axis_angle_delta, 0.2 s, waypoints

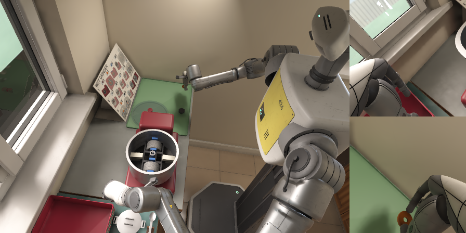R 421 -569 113, 1 -1 -100, 17 -98 1, 12, tips 16 31 122, 19 70 124, 7 47 70, -11 45 62. L 631 224 202, 16 -6 -99, -93 34 -17, 19, tips 15 -26 134, 16 -76 135, 7 -46 80, -11 -44 71. Base. Camera 433 550 1101, 2 -65 -76, -99 -12 8

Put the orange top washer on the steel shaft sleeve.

right position: 1.3 6.2 3.0; rotation: 0.00 0.01 1.00 9.0; gripper: 0.0; thumb: 0.1 1.0 -0.3; index: 0.1 -0.8 -0.3; middle: 0.0 0.0 -0.2; ring: 0.0 0.1 -0.1
left position: 0.0 0.0 0.0; gripper: 2.0; thumb: 0.0 0.1 0.0; index: 0.0 0.0 0.0; middle: 0.0 0.0 0.0; ring: 0.0 0.0 0.0
base: 0.0 0.0 0.0
